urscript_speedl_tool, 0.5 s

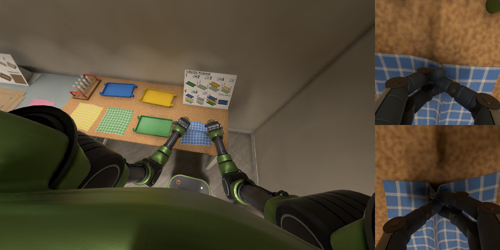R 171 930 415, -1 100 -1, -12 -1 -99, 0, tips 0 -2 143, 12 11 143, -12 6 146. L -20 930 439, 0 100 -1, 12 1 99, 0, tips 0 6 140, 12 2 141, -12 5 144. Base. Camera 962, 0 89 46, 100 0 0

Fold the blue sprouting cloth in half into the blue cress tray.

speedl(in_tool([-0.001, -0.001, -0.020, 0.02, 0.01, 0.00]), a=5) # right
rq_move(255) # right
set_thumb([0.000, 0.000, 0.000]) # right
set_index([0.000, 0.000, 0.000]) # right
set_middle([0.000, 0.000, 0.000]) # right
speedl(in_tool([-0.001, -0.001, -0.020, -0.02, 0.00, 0.00]), a=5) # left
rq_move(255) # left
set_thumb([0.000, 0.000, 0.000]) # left
set_index([0.000, 0.000, 0.000]) # left
set_middle([0.000, 0.000, 0.000]) # left
set_base([0.000, 0.000, 0.000])
